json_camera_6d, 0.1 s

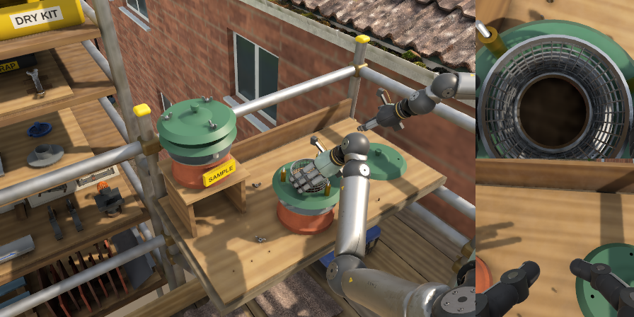R 459 -120 1352, -46 23 86, 74 -44 51, 27, tips 0 -23 145, 23 103 129, 0 22 147, -23 102 129. L 246 52 1254, -36 37 85, 74 -44 51, 126, tips 0 77 145, 23 -74 146, 0 -75 147, -23 -74 146. Base. Camera 1052, -4 -77 -63
{"right": {"position": [0.459, -0.120, 1.352], "rotation": [-0.497, -0.867, -0.035, 0.739, -0.444, 0.507], "gripper": 0.027, "thumb": [0.000, -0.023, 0.145], "index": [0.023, 0.103, 0.129], "middle": [0.000, 0.022, 0.147], "ring": [-0.023, 0.102, 0.129]}, "left": {"position": [0.246, 0.052, 1.254], "rotation": [-0.570, -0.814, 0.115, 0.738, -0.445, 0.508], "gripper": 0.126, "thumb": [0.000, 0.077, 0.145], "index": [0.023, -0.074, 0.146], "middle": [0.000, -0.075, 0.147], "ring": [-0.023, -0.074, 0.146]}, "base": [0.000, 0.000, 0.000]}

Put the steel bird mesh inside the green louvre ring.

{"right": {"position": [0.471, -0.114, 1.369], "rotation": [-0.455, -0.890, 0.010, 0.797, -0.403, 0.450], "gripper": 0.034, "thumb": [0.000, -0.028, 0.145], "index": [0.023, 0.104, 0.128], "middle": [0.000, 0.026, 0.147], "ring": [-0.023, 0.103, 0.129]}, "left": {"position": [0.246, 0.037, 1.240], "rotation": [-0.570, -0.814, 0.115, 0.737, -0.444, 0.509], "gripper": 0.126, "thumb": [0.000, 0.075, 0.145], "index": [0.023, -0.074, 0.147], "middle": [0.000, -0.075, 0.146], "ring": [-0.023, -0.074, 0.147]}, "base": [0.000, 0.000, 0.000]}
